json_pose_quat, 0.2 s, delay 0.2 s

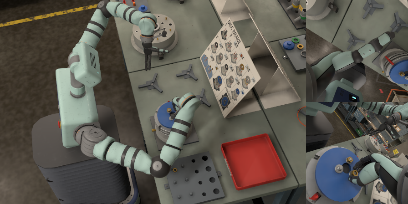R 494 -133 1032, -1 0 -100, -15 99 0, 21, tips 14 23 104, 18 56 105, 3 57 105. L 419 111 1112, -21 -89 -42, 9 -44 89, 71, tips 101 -4 42, 19 -89 104, 4 -85 108. Base. Camera 246 -1158 2545, 8 59 -80, 97 -23 -7
{"right": {"position": [0.494, -0.133, 1.032], "rotation": [0.003, 0.073, -0.997, 0.002], "gripper": 0.021, "thumb": [0.014, 0.023, 0.104], "index": [0.018, 0.056, 0.105], "middle": [0.003, 0.057, 0.105]}, "left": {"position": [0.419, 0.111, 1.112], "rotation": [0.529, 0.841, -0.018, -0.112], "gripper": 0.071, "thumb": [0.101, -0.004, 0.042], "index": [0.019, -0.089, 0.104], "middle": [0.004, -0.085, 0.108]}, "base": [0.000, 0.000, 0.000]}

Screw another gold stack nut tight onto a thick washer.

{"right": {"position": [0.496, -0.133, 1.032], "rotation": [0.000, 0.515, -0.857, 0.003], "gripper": 0.025, "thumb": [0.013, 0.021, 0.104], "index": [0.018, 0.058, 0.105], "middle": [0.003, 0.058, 0.105]}, "left": {"index": [0.019, -0.090, 0.104], "middle": [0.004, -0.086, 0.107]}}
